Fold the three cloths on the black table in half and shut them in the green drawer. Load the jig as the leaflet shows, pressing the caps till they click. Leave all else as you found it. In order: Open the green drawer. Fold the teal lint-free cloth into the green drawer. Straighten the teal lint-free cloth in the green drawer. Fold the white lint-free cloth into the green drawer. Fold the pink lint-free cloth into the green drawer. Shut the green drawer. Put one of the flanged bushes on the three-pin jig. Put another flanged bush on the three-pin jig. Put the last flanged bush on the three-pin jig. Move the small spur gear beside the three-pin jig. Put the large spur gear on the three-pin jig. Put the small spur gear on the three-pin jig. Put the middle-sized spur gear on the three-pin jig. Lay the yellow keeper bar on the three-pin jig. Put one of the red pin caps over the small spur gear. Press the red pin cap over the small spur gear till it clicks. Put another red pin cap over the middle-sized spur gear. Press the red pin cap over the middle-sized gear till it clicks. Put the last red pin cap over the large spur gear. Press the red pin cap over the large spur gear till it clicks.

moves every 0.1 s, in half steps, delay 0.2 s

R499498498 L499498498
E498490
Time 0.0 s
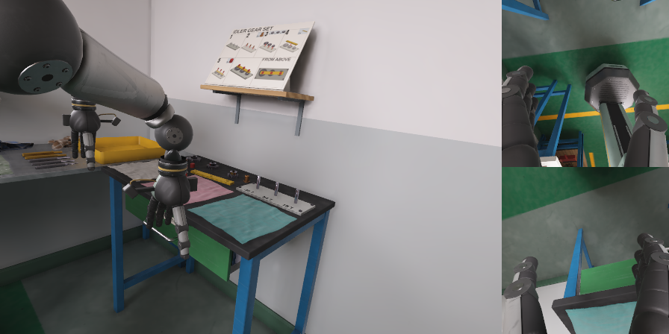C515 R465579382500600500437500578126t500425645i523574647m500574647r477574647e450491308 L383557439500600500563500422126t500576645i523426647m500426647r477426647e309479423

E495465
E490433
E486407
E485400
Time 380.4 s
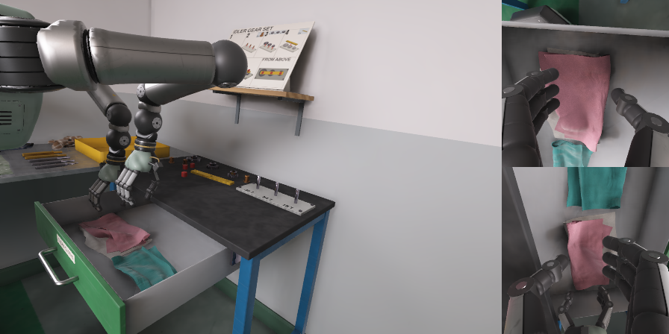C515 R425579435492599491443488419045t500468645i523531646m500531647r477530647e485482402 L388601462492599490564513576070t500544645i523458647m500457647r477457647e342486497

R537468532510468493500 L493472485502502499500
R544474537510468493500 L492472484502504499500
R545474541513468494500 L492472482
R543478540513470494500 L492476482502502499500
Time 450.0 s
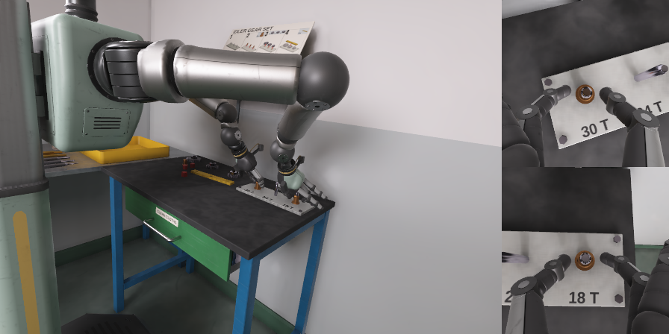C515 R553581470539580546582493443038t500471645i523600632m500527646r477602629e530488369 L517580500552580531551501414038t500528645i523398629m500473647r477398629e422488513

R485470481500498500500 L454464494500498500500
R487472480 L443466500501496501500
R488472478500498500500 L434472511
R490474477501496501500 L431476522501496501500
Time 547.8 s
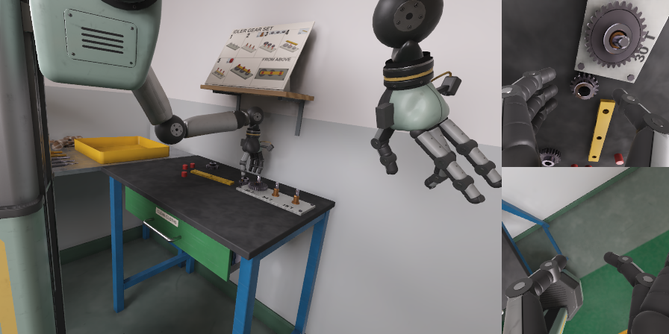C515 R571521351538591518542500409050t500465645i523602629m500533647r477603629e512452273 L506575517500600500451500413071t500545645i523454647m500456646r477454647e437531463

Lt500497500i500501500m500502500r500501500
L497500501t500487499i500505500m500505500r500504500
Lt500498500i500501500m500501500r500502500
Lt500501500
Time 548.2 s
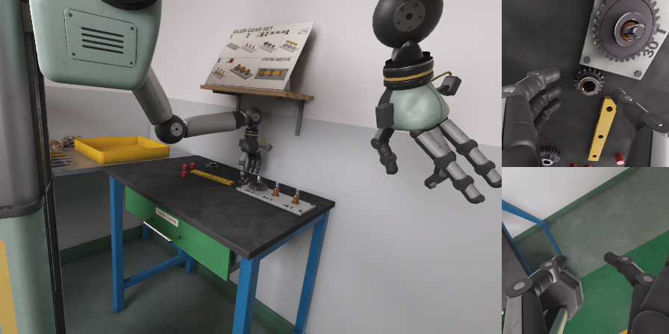C515 R571521351538591518542500409050t500465645i523602629m500533647r477603629e512452273 L505575520500600500453500412065t500543645i523459647m500460646r477459647e436531465

hold
L496500500500498500500m500498500r500499500
L494502499500496500500t500502500
L494504499500496500500
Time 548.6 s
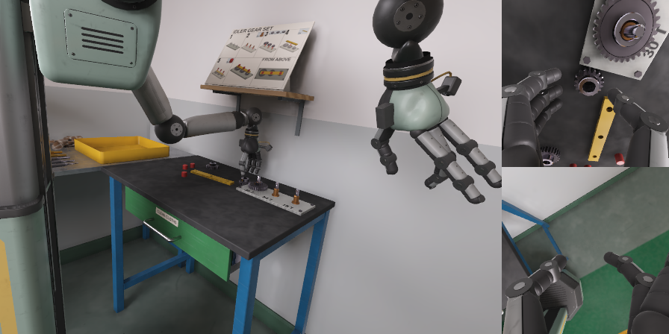C515 R571521351538591518542500409050t500465645i523602629m500533647r477603629e512452273 L505576520500600500453500412060t500540645i523461647m500462646r477460647e436531465

L493508496501494498500
L493510496501494498500
L492508498500494500500
L494508499500494500500
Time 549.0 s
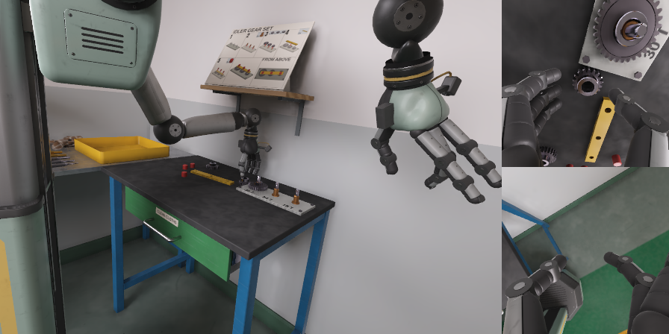C515 R571521351538591518542500409050t500465645i523602629m500533647r477603629e512452273 L504577519500600500456500410063t500541645i523461647m500460646r477460647e435531464

L496510500500496500500
L496510500500496500500
L497510501
L497510501
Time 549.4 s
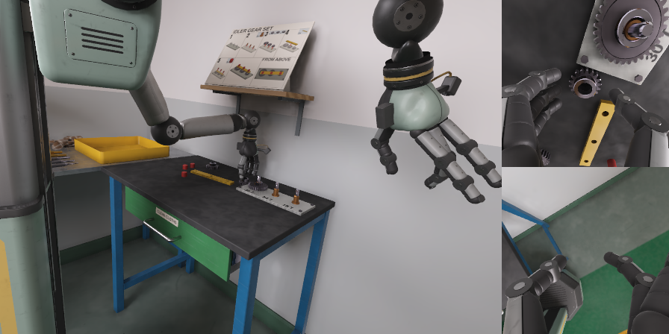C515 R571521351538591518542500409050t500465645i523602629m500533647r477603629e512452273 L503579519500600500460500408063t500541645i523461647m500460646r477460647e433532464

L497510501
L497510501
L497510501
L498510499
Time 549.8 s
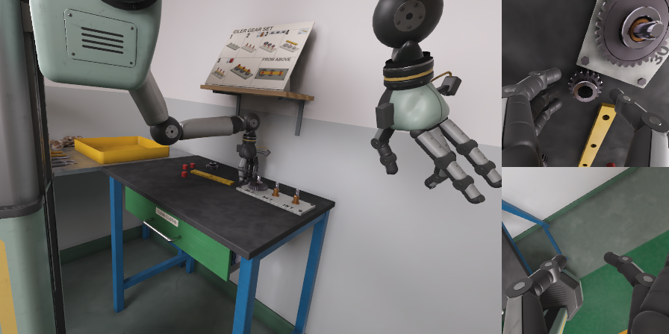C515 R571521351538591518542500409050t500465645i523602629m500533647r477603629e512452273 L503582519500600500461500408063t500541645i523461647m500460646r477460647e433532464

L498508499
L497504501
L497502501
hold
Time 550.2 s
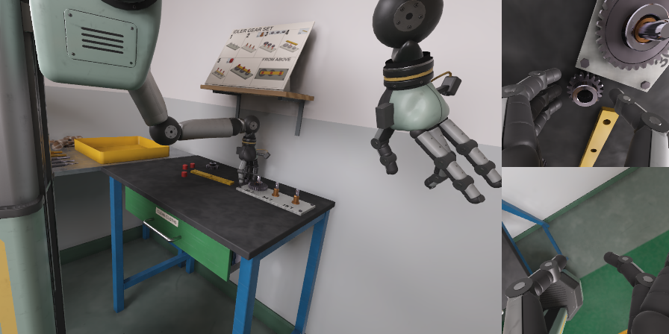C515 R571521351538591518542500409050t500465645i523602629m500533647r477603629e512452273 L503584519500600500461501408063t500541645i523461647m500460646r477460647e432533465

hold
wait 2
L498500499
L498502499
L497504501
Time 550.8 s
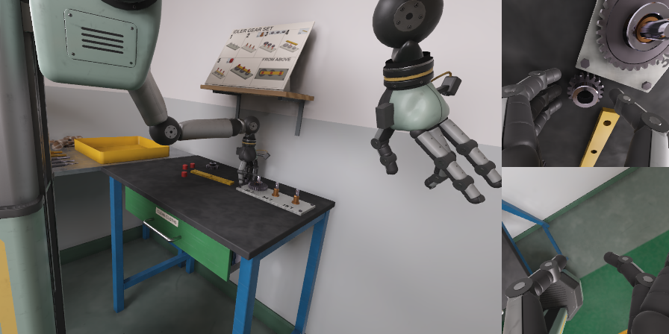C515 R571521351538591518542500409050t500465645i523602629m500533647r477603629e512452273 L503584519500600501461501408063t500541645i523461647m500460646r477460647e432533465

hold
L497502501
L497502501
L497502501
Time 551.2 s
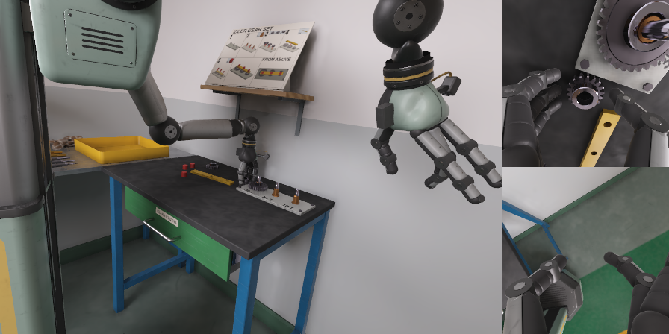C515 R571521351538591518542500409050t500465645i523602629m500533647r477603629e512452273 L503585519500600500461501408063t500541645i523461647m500460646r477460647e432533465

hold
L498500499
hold
L497500501
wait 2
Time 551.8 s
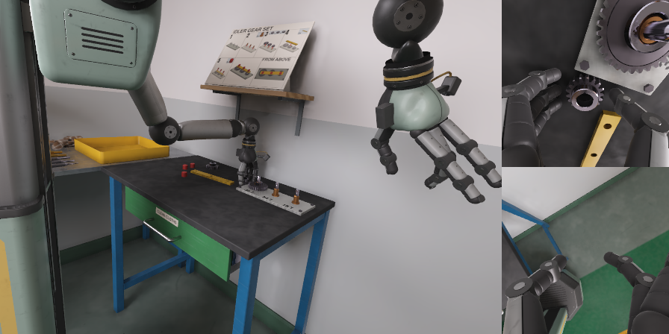C515 R571521351538591518542500409050t500465645i523602629m500533647r477603629e512452273 L503586519500600501461501408063t500541645i523461647m500460646r477460647e432533465

L497500501
hold
L497502501
Lt500496500i500504500m500503500r500503500
Lt500495500i500505500m500505500r500505500
hold
Lt500495500i500505500m500505500r500505500
Lt500495500i500505500m500505500r500505500
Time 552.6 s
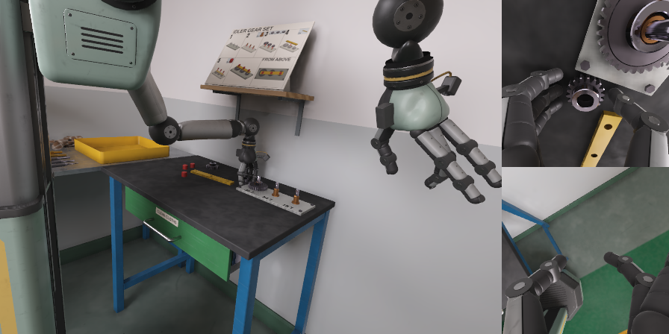C515 R571521351538591518542500409050t500465645i523602629m500533647r477603629e512452273 L503586519500600501461501408059t500539645i523464647m500463646r477461647e432533465

Lt500495500i500505500m500505500r500505500
Lt500495500i500505500m500505500r500505500
Lt500495500i500506500m500501500r500505500
Lt500495500i500506500r500505500
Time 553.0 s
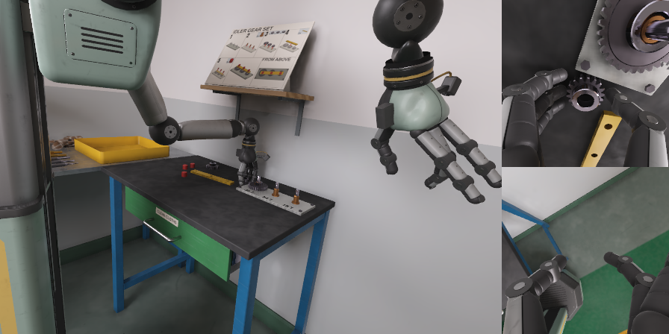C515 R571521351538591518542500409050t500465645i523602629m500533647r477603629e512452273 L503586519500600501461501408051t500536645i523469647m500468647r477465647e432533465

Lt500499500i500506500r500506500
Li500506500
L498500499i500506500r500506500
Li500506500r500506500
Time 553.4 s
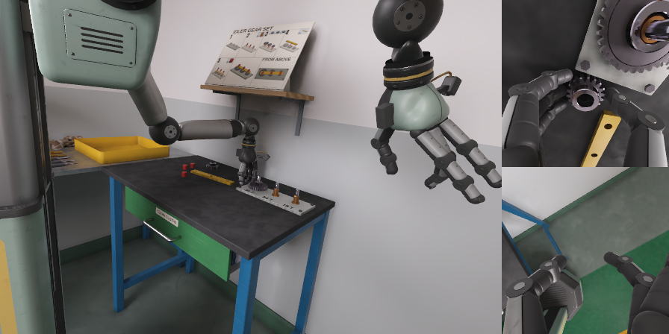C515 R571521351538591518542500409050t500465645i523602629m500533647r477603629e512452273 L503586519500600501461501408050t500535645i523475647m500468647r477468647e432533465

Li500506500r500506500
L496502500i500503500r500506500
Li500500499r500506500
Lr500507499
hold
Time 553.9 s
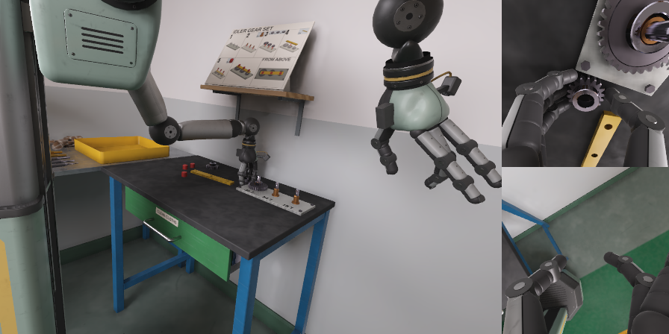C515 R571521351538591518542500409050t500465645i523602629m500533647r477603629e512452273 L503586519500600501461501408050t500535645i523481647m500468647r477473647e432533465

Lr500507499
L496500498t500496499i500502499r500502499
Lt500491498i500505499m500504499r500505499
Lt500486497i500507498m500507499r500507498
L497500501t500485497i500507498m500508499r500509498
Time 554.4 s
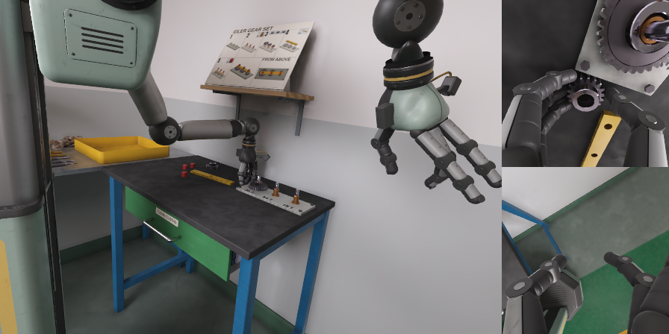C515 R571521351538591518542500409050t500465645i523602629m500533647r477603629e512452273 L503586519500600501461501408049t500534645i523480646m500468647r477475647e432533465

Lm500508499r500510498
L497502501i500507499
hold
L497500501
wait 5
L497502501
hold
hold
hold
L497498501
hold
L497494501
L496490500
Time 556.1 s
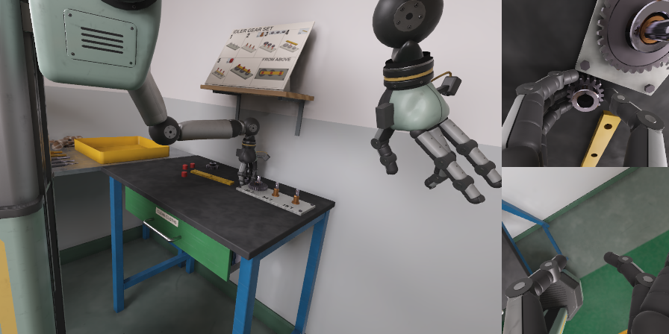C515 R571521351538591518542500409050t500465645i523602629m500533647r477603629e512452273 L503586519500600501461501408047t500533645i523482647m500469647r477476647e432533465

L497488501
L497488501
L499490502
L497494501
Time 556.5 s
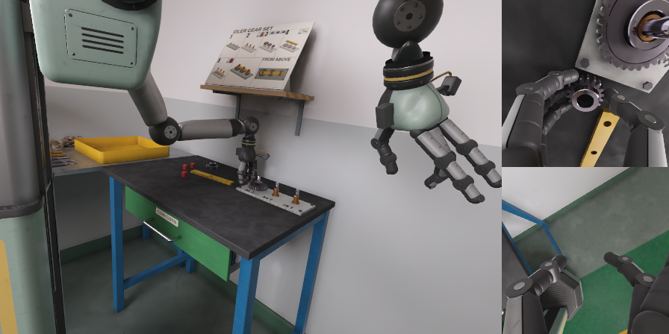C515 R571521351538591518542500409050t500465645i523602629m500533647r477603629e512452273 L503585519500600500461500408047t500533645i523482647m500469647r477476647e432533465

L497496501
hold
hold
L498490499
L498480499501500498500
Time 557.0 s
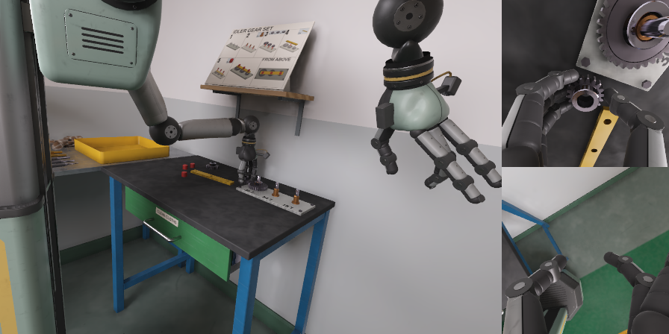C515 R571521351538591518542500409050t500465645i523602629m500533647r477603629e512452273 L503584519500600500461501408047t500533645i523482647m500469647r477476647e432533465

L497470501501502498500
L497464501501504498500
L500460500503504499500
L501462498503504499500
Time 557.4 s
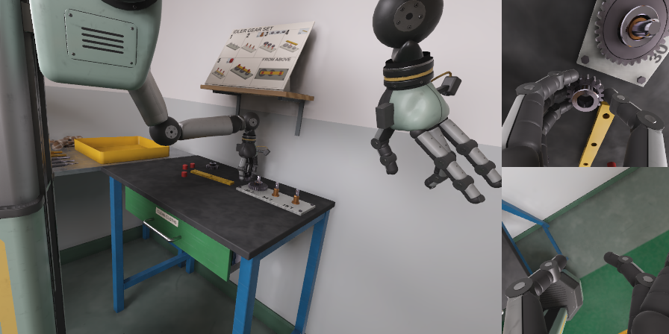C515 R571521351538591518542500409050t500465645i523602629m500533647r477603629e512452273 L503579519501600501460501408047t500533645i523482647m500469647r477476647e432533464

L500466496502506496500
L502472492502506496500
L508478484504506497500
L516480477504506497500
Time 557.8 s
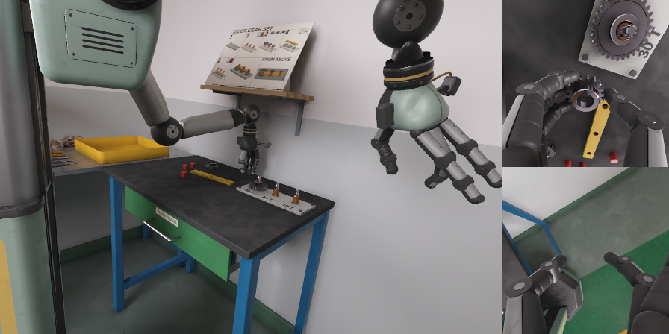C515 R571521351538591518542500409050t500465645i523602629m500533647r477603629e512452273 L504572518503600503457504410047t500533645i523482647m500469647r477476647e434532462

L523484469504506497500
L526486466504508497500
L524492467504506497500
L523496469503504499500
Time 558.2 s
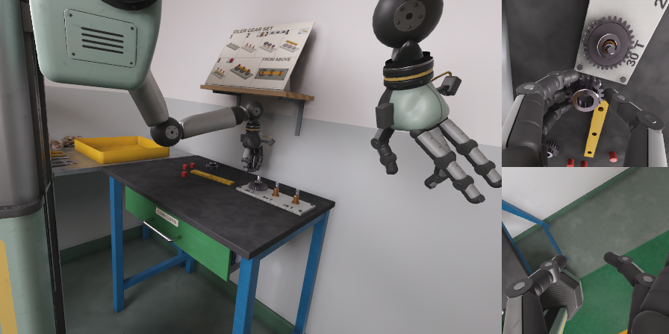C515 R571521351538591518542500409050t500465645i523602629m500533647r477603629e512452273 L508569513505600505452507412047t500533645i523482647m500469647r477476647e435533460

L524498470500506500500
L524496472
L524496472500504500500
L524498472500506500500
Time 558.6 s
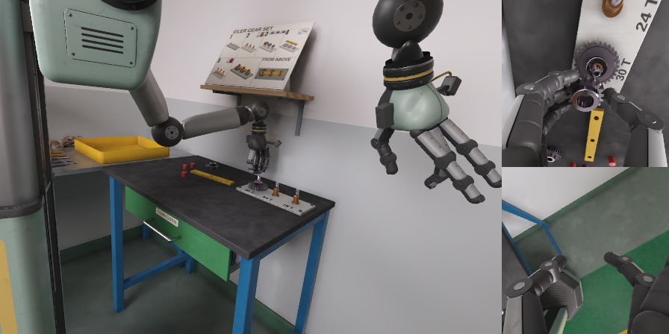C515 R571521351538591518542500409050t500465645i523602629m500533647r477603629e512452273 L513568506505600507449509415047t500533645i523482647m500469647r477476647e436532459

L524498472
L525496473501504498500i500507497m500508498
L525496473501506498500
L524496472500506500500
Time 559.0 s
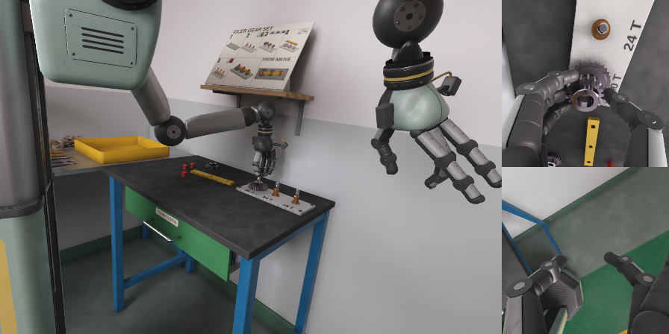C515 R571521351538591518542500409050t500465645i523602629m500533647r477603629e512452273 L520568499506600507446509416047t500533645i523482647m500469647r477476647e438531458

L525496473500504500500
L525496473500504500500
L525496473497504501500
L525498473497504501500
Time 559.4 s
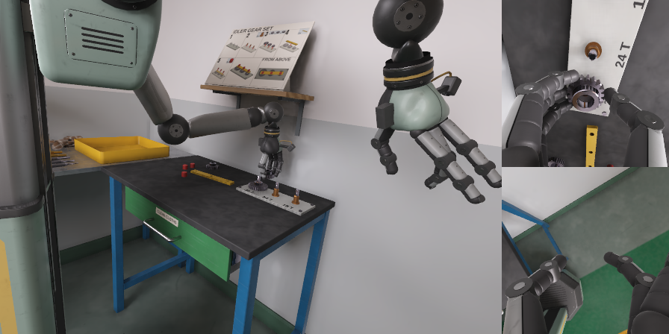C515 R571521351538591518542500409050t500465645i523602629m500533647r477603629e512452273 L526568493506600507443509419047t500533645i523483646m500469646r477476647e441530458

L526498475497504501500
L526496475496504503500
L526496475496504503500
L528496476496504503500
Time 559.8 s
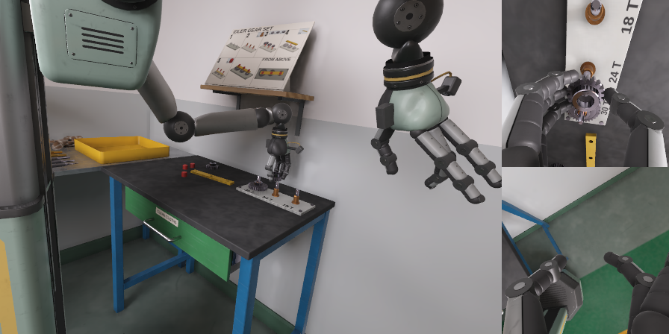C515 R571521351538591518542500409050t500465645i523602629m500533647r477603629e512452273 L532568487504600505440506420047t500533645i523483646m500469646r477476647e446527457

L528498476496504503500
L528496476
L526496480497502501500
L523498482497504501500
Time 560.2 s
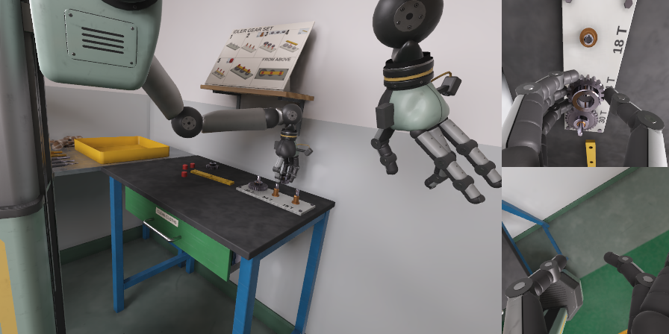C515 R571521351538591518542500409050t500465645i523602629m500533647r477603629e512452273 L538568482502600502438503422047t500533645i523483646m500469646r477476647e452523457

L516496486
L509496491499502502500
L505496496
hold
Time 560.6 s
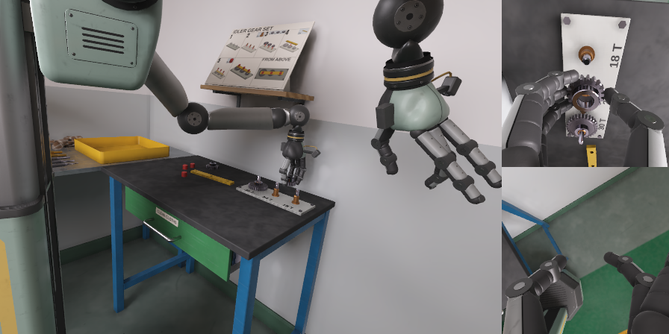C515 R571521351538591518542500409050t500465645i523602629m500533647r477603629e512452273 L544568478501600501436501423047t500533645i523483646m500469646r477476647e456519457

hold
hold
L499498497
L505498494
L512498490
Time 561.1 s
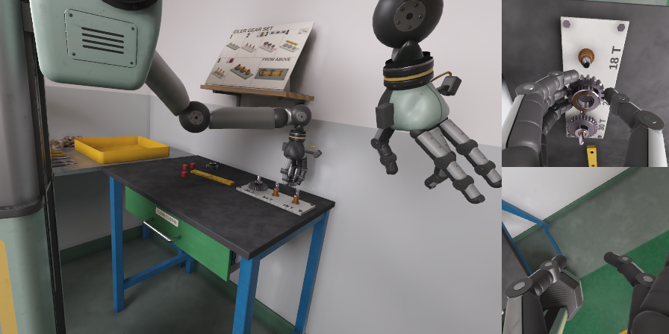C515 R571521351538591518542500409050t500465645i523602629m500533647r477603629e512452273 L545568478500600500436501423047t500533645i523483646m500469646r477476647e458518457

L516498486
L517500484
L517500484
L513498488
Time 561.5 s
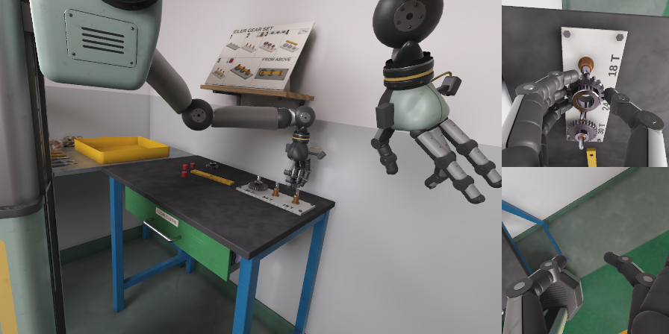C515 R571521351538591518542500409050t500465645i523602629m500533647r477603629e512452273 L548569475500600500436501423047t500533645i523483646m500469646r477476647e460516457

L507498490
hold
L498496499
hold
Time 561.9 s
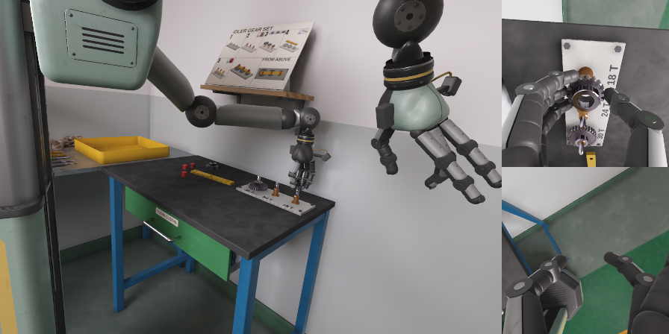C515 R571521351538591518542500409050t500465645i523602629m500533647r477603629e512452273 L551569472500600500436501423047t500533645i523483646m500469646r477476647e463513456

hold
L497498501
L499502502
L499504502
L497506501
L496508498
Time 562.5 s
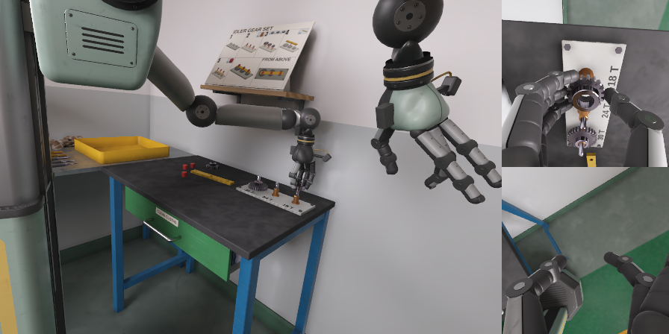C515 R571521351538591518542500409050t500465645i523602629m500533647r477603629e512452273 L552570473500600500436501423047t500533645i523483646m500469646r477476647e463513457

L496508498
L497508501
L497508501
L497508501
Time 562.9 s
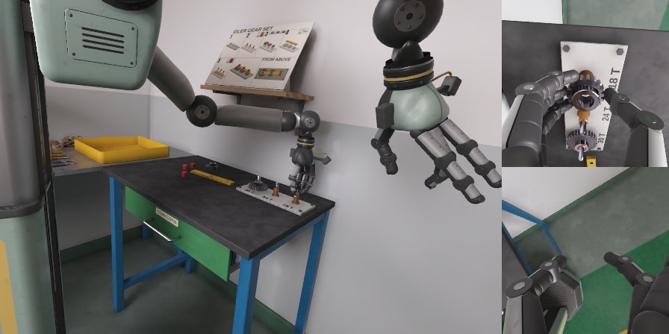C515 R571521351538591518542500409050t500465645i523602629m500533647r477603629e512452273 L552572472500600500436501423047t500533645i523483646m500469646r477476647e463513457

L497508501
L497504501
L496500500
hold
